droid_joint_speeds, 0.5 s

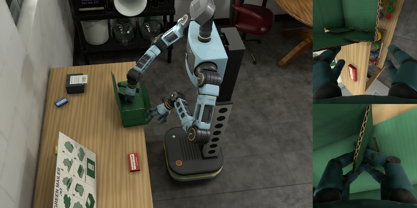R joints 35 23 -63 87 34 -76 160, 472 -78 800, 20 6 -98, -27 -95 -12, 0, tips 19 -9 129, 19 4 128, -19 5 129, -19 -5 130. L joints 20 50 -82 133 -14 -84 90, 337 141 863, 64 5 -76, -76 -6 -64, 91, tips 19 53 131, 19 -55 131, -19 -52 131, -19 52 131. Torso joints 777. Base. Camera 469 1278 2395, -8 -63 -77, -99 12 1

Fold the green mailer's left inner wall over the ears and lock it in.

[0.00, 0.00, 0.00, 0.00, 0.00, 0.00, 0.00, 1.00, -0.001, 0.012, -0.010, 0.000, -0.013, -0.019, 0.000, -0.016, -0.016, 0.000, 0.016, -0.020, 0.02, -0.25, 0.09, -0.11, 0.11, -0.23, 0.01, 0.19, 0.000, 0.000, 0.000, 0.000, 0.002, 0.001, 0.000, 0.000, 0.000, 0.000, 0.003, 0.000, 0.000, 0.000, 0.000, 0.000]
